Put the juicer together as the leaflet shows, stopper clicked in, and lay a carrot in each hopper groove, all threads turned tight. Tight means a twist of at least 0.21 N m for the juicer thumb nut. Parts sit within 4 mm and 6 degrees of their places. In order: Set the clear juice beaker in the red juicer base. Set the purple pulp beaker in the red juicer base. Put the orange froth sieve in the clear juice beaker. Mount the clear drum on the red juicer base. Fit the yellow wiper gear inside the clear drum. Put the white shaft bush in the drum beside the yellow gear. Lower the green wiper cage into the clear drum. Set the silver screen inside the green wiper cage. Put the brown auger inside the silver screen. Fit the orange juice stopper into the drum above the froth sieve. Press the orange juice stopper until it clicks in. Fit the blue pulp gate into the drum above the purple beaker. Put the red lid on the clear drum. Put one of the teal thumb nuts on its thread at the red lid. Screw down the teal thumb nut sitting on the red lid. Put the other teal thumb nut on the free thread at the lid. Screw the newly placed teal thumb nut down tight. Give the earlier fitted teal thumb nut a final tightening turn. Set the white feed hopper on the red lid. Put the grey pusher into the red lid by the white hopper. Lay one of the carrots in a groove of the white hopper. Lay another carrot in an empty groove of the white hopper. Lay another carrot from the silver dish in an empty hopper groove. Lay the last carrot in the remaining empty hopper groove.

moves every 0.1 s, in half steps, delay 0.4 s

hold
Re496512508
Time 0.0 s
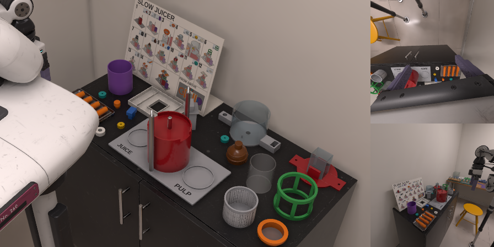C540 R403721543500600500414500550110e341693486

Re493526521
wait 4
B506503496
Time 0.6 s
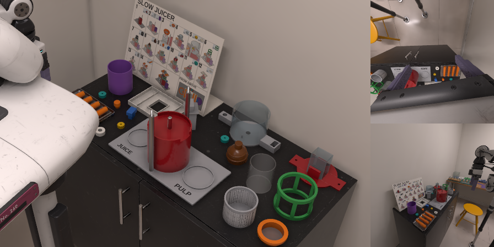C540 R403721544500600500414500550110e341695488

B518507488
B533513479
B545517472
B553520467
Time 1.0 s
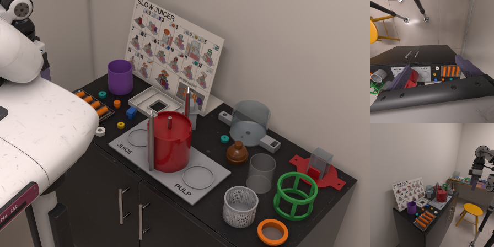C540 R403721544500600500414500550110e341696488

B557521464
B556521464
B551519467
B542516473
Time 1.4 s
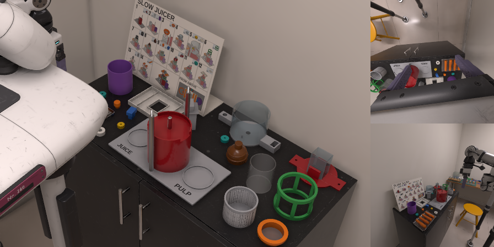C540 R414721558500600500417500556110e346696503

B530511481
B515506490
hold
hold
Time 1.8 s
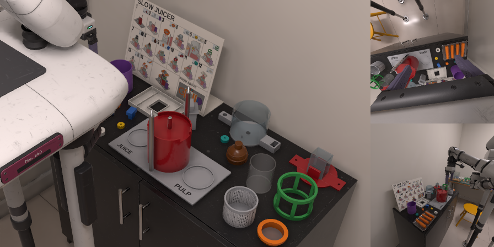C540 R433721580500600499423500564110e360696532

hold
hold
hold
hold
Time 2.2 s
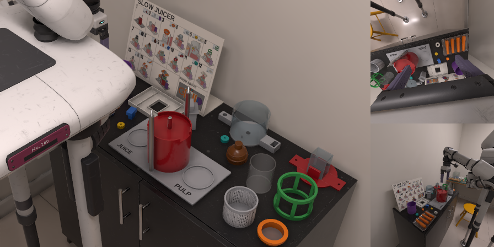C540 R438721584500600500425500566110e366696542

R504500498500500500490
R525506492500496500500
R553514485500492500500
R578520477500488500500
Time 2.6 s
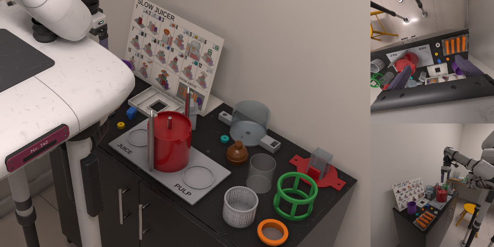C540 R438721584500600500425500566110e366696542

R593524472500486500500e540482558
R600526470498486499500e549484569
R601526471500484497500e559494579
R600526470501484498500e568502587
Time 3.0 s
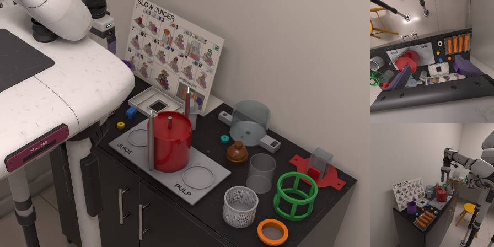C540 R443722583500600500423500564110e368694544

R601526468500484500500e577498585
R603526469498484499500e587498580
R601526471498484499500e592496571
R601526471500486497500e599502569
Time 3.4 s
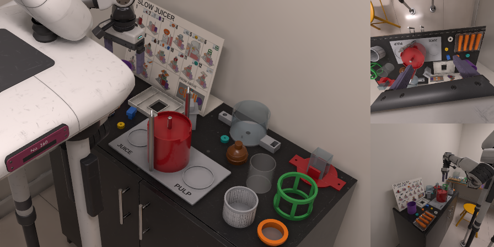C540 R466728576499600500416500554100e378690558

R600526470501486498500e606506564
R601526471501484498500e614520564
R601530471500484500500e613518552
R598536471498486499500e614528545
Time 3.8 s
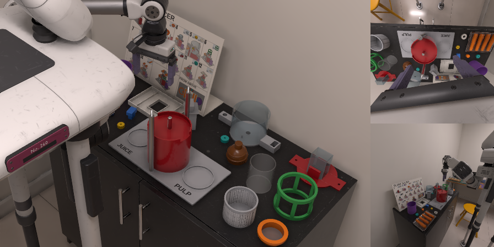C540 R487733570499600499410499544100e396690575

R593544472500486497500e607526531
R590552472500486497500
R587558475500486500500
R586562476500486500500
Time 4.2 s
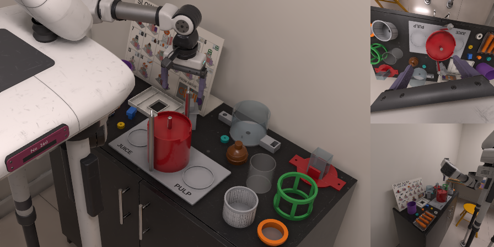C540 R509740563499600500406499534100e420692587

R583564477501486498500
R583564477500488497500
R583564477500488497500
R585564478498488499500
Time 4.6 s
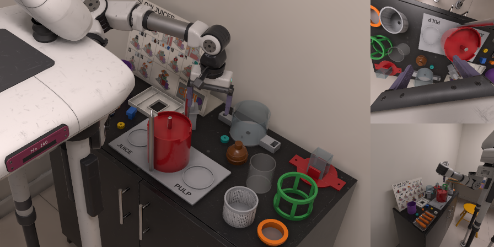C540 R528751557499600500403499524100e442695592

R585564478500488500500
R583564477501486498500
R578560477501488498500
R564548484500490497500
